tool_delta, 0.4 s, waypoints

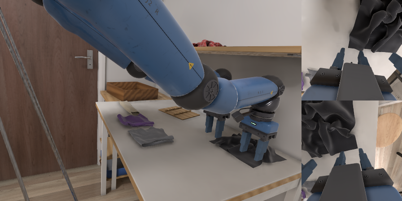R 364 288 527, 1 100 3, 42 2 -91, 44. L 285 287 670, 3 100 -2, 42 -3 -90, 43. Base. Camera 336, 2 25 97, 100 -8 0

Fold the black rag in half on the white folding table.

R507503529500497500500 L507500529498498501493 B500500500
